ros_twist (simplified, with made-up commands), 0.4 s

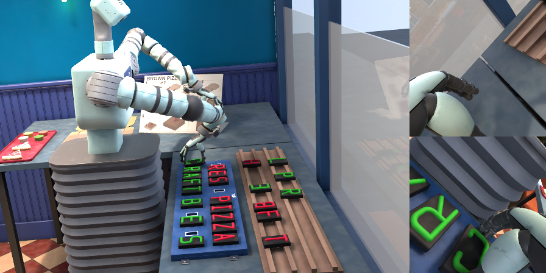R 294 113 38, 0 -7 -100, -100 0 0, 68, tips 13 1 105, 17 81 106, 3 81 105. L 377 421 157, 1 0 -100, -100 0 -1, 81, tips 13 9 104, 18 -87 105, 3 -89 105. Base. Camera 354 -1799 743, -1 95 -30, 100 -2 -8

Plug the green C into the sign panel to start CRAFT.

right_twist: {linear: {x: -0.002, y: -0.005, z: 0.001}, angular: {x: 0.00, y: 0.00, z: 0.00}}
right_gripper: {position: 0.053}
right_thumb: {thumb_x: 0.000, thumb_y: 0.000, thumb_z: 0.000}
right_index: {index_x: 0.000, index_y: 0.000, index_z: 0.000}
right_middle: {middle_x: 0.000, middle_y: 0.000, middle_z: 0.000}
left_twist: {linear: {x: 0.000, y: 0.000, z: 0.000}, angular: {x: 0.00, y: 0.00, z: 0.00}}
left_gripper: {position: 0.081}
left_thumb: {thumb_x: 0.000, thumb_y: 0.000, thumb_z: 0.000}
left_index: {index_x: 0.000, index_y: 0.000, index_z: 0.000}
left_middle: {middle_x: 0.000, middle_y: 0.000, middle_z: 0.000}
cmd_vel: {linear: {x: 0.000, y: 0.000}, angular: {z: 0.000}}
